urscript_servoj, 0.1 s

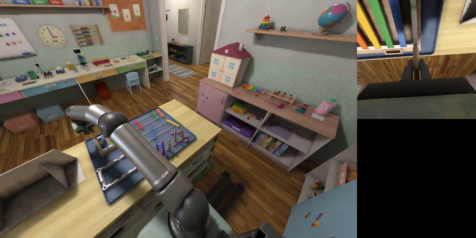R joints -8 60 14 50 -21 52 23, 796 162 130, 34 0 -94, 0 100 0, 16. Torso joints 564. Base. Camera -6 94 733, 55 -50 -67, -67 -74 0
servoj([-0.1321, 1.0499, 0.2475, 0.8749, -0.3672, 0.9083, 0.4008])
rq_move(217)
set_torso([0.564])
set_base([0.000, 0.000, 0.0000])

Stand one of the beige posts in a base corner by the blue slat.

servoj([-0.1321, 1.0573, 0.2457, 0.8780, -0.3678, 0.9000, 0.4020])
rq_move(255)
